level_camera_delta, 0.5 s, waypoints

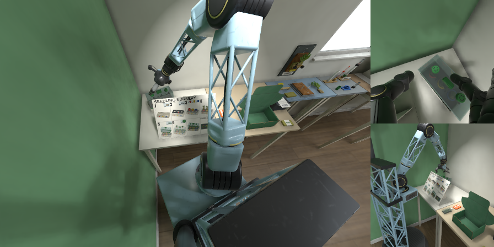R -226 607 733, -58 80 16, 26 -1 97, 82, tips 0 -53 176, 30 125 157, 0 52 178, -30 122 159. Base. Camera 843, 0 82 57, 100 0 0

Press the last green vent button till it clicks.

R517469471500516502518t500491500i500500501m500509500r500503497 B500500500
